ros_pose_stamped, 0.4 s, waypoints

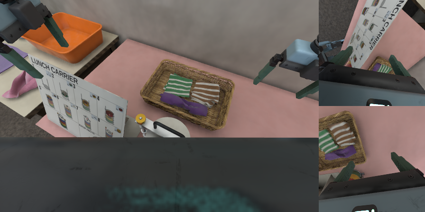R 385 -351 1061, 1 1 -100, -44 -90 -1, 107. L 417 276 1141, 0 1 -100, 99 -16 0, 107. Base. Head 0 60. Camera 151 0 1353, 50 0 -87, 0 -100 0
right_pose: {position: {x: 0.3848, y: -0.3509, z: 1.0615}, orientation: {x: -0.975, y: 0.223, z: -0.004, w: 0.004}}
right_gripper: {position: 0.1069}
left_pose: {position: {x: 0.4170, y: 0.2764, z: 1.1413}, orientation: {x: -0.761, y: -0.649, z: -0.004, w: 0.001}}
left_gripper: {position: 0.1075}
base: {forward: 0.0000, left: 0.0000, turn_left: 0.000}
head: {pan: 0.002, tilt: 1.048}

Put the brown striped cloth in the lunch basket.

right_pose: {position: {x: 0.3535, y: -0.3643, z: 1.0812}, orientation: {x: -0.975, y: 0.223, z: 0.000, w: 0.003}}
right_gripper: {position: 0.1099}
left_pose: {position: {x: 0.4170, y: 0.2764, z: 1.1412}, orientation: {x: -0.761, y: -0.649, z: -0.004, w: 0.002}}
left_gripper: {position: 0.1096}
base: {forward: 0.0000, left: -0.0001, turn_left: 0.000}
